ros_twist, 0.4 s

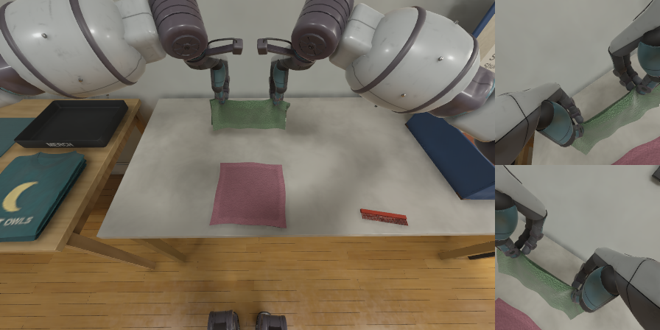R 686 -89 289, -1 4 -100, 100 6 -1, 1, tips 23 50 151, 30 71 154, 6 71 154. L 688 80 291, 0 -4 -100, -100 7 0, 2, tips 23 -50 151, 31 -73 154, 6 -73 154. Base. Head 0 54. Camera 192 0 624, 58 0 -81, 0 -100 0

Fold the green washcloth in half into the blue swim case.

right_twist: {linear: {x: 0.000, y: 0.000, z: 0.000}, angular: {x: 0.00, y: 0.00, z: 0.00}}
right_gripper: {position: 0.000}
right_thumb: {thumb_x: 0.000, thumb_y: 0.000, thumb_z: 0.000}
right_index: {index_x: 0.000, index_y: 0.000, index_z: 0.000}
right_middle: {middle_x: 0.000, middle_y: 0.000, middle_z: 0.000}
left_twist: {linear: {x: 0.000, y: 0.000, z: 0.000}, angular: {x: 0.00, y: 0.00, z: 0.00}}
left_gripper: {position: 0.000}
left_thumb: {thumb_x: 0.000, thumb_y: 0.000, thumb_z: 0.000}
left_index: {index_x: 0.000, index_y: 0.000, index_z: 0.000}
left_middle: {middle_x: 0.000, middle_y: 0.000, middle_z: 0.000}
cmd_vel: {linear: {x: 0.000, y: -0.013}, angular: {z: 0.000}}
head: {pan: 0.00, tilt: 0.00}
